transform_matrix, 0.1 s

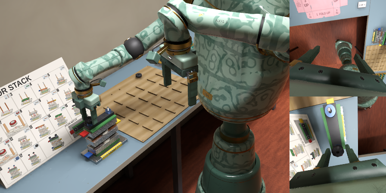R 549 -240 183, 0 0 -100, -40 92 0, 47. L 427 255 527, 0 0 -100, 0 -100 0, 110. Base. Camera 880 987 1068, -36 -76 -54, -88 47 -8
right matrix: -0.918 -0.397 -0.001 0.549 -0.397 0.918 0.001 -0.240 0.000 0.001 -1.000 0.183; gripper: 0.047
left matrix: 1.000 0.001 -0.003 0.427 0.001 -1.000 -0.001 0.255 -0.003 0.001 -1.000 0.527; gripper: 0.110
base: 0.000 0.000 0.000

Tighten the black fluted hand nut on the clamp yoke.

right matrix: -0.879 -0.476 -0.001 0.549 -0.476 0.879 0.001 -0.240 0.001 0.002 -1.000 0.183; gripper: 0.007
